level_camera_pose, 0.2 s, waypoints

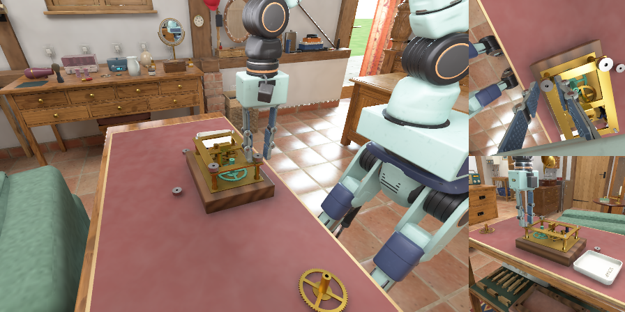R 54 292 507, 0 100 0, -97 0 -25, 34. Base. Camera 428, -1 52 86, 100 1 0
R514573377500600500403500475034 B500500500

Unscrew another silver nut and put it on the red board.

R513573377500600501403500525034
